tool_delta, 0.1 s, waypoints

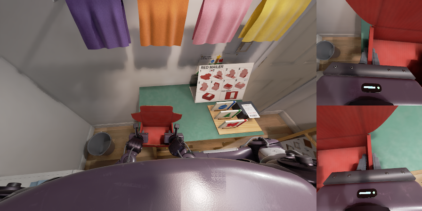R 90 705 254, -1 77 64, 100 2 -1, 17. L -117 716 257, 1 78 63, 100 0 -1, 9. Base. Head -5 56. Camera 1588, 0 83 56, 100 0 0

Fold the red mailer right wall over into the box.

R501501499498501499483 L496496506500503500491 B500500501 E504500
